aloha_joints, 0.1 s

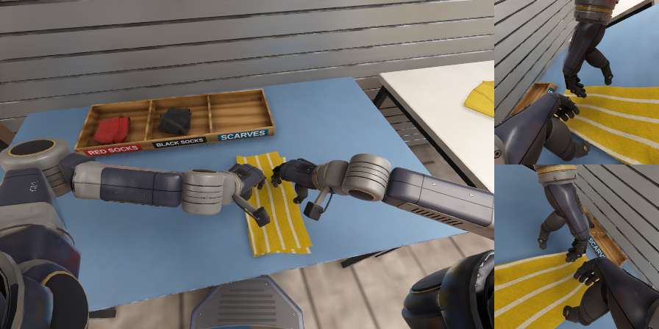R joints 67 76 -108 126 52 -46 27, 376 -110 857, 3 6 -100, 72 69 6, 54, tips 15 12 125, 21 81 126, 4 82 126, -13 82 122, -28 83 109. L joints 30 72 -104 124 30 -71 69, 365 -11 859, 4 -4 -100, -83 56 -6, 54, tips 15 -12 124, 21 -82 125, 4 -81 125, -12 -81 122, -28 -84 109. Torso joints 526. Base. Head 0 55. Camera 105 -1 1376, 57 0 -82, 0 -100 0
[0.529, 1.251, -1.817, 2.158, 0.527, -1.233, 1.200, 0.56, 0.015, -0.012, 0.124, 0.021, -0.082, 0.125, 0.004, -0.081, 0.125, -0.012, -0.081, 0.122, -0.028, -0.084, 0.109, 1.165, 1.326, -1.890, 2.208, 0.904, -0.803, 0.463, 0.57, 0.015, 0.012, 0.125, 0.021, 0.081, 0.126, 0.004, 0.082, 0.126, -0.013, 0.082, 0.122, -0.028, 0.083, 0.109, 0.526, 0.000, 0.000, 0.000, -0.001, 0.961]

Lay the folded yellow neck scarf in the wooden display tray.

[0.478, 1.251, -1.795, 2.100, 0.567, -1.295, 1.241, 0.56, 0.015, -0.012, 0.124, 0.021, -0.082, 0.125, 0.004, -0.080, 0.125, -0.012, -0.082, 0.122, -0.028, -0.084, 0.110, 1.082, 1.262, -1.859, 2.183, 0.785, -0.957, 0.635, 0.57, 0.015, 0.012, 0.124, 0.021, 0.081, 0.125, 0.004, 0.082, 0.126, -0.013, 0.082, 0.122, -0.028, 0.083, 0.109, 0.527, 0.000, 0.000, 0.000, 0.000, 0.961]
